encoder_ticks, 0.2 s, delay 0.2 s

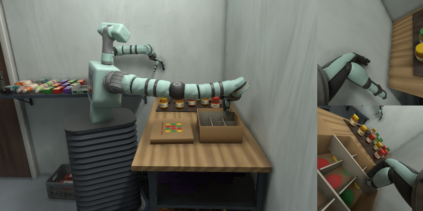R joints 72 59 -33 29 145 -119 -48, 592 -438 87, 1 8 -100, 28 96 8, 0, tips 13 33 105, 18 45 105, 4 43 106. L joints 92 97 -74 104 99 -78 76, 542 421 192, 0 0 -100, -94 -34 0, 81, tips 13 10 103, 18 -89 104, 3 -89 105. Torso joints 210. Base. Camera -169 -1490 546, 32 89 -31, 93 -35 -4
2869,2719,1678,2382,3702,697,1506,0,13,33,105,18,45,105,4,43,106,3090,3154,1203,3233,3172,1155,2918,81,13,10,103,18,-89,104,3,-89,105,210,0,0,2048

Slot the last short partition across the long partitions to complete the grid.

2848,2696,1684,2357,3676,728,1456,0,12,43,101,17,40,103,4,39,104,3090,3154,1203,3232,3172,1155,2919,81,13,10,103,18,-89,104,2,-91,105,210,0,0,2048
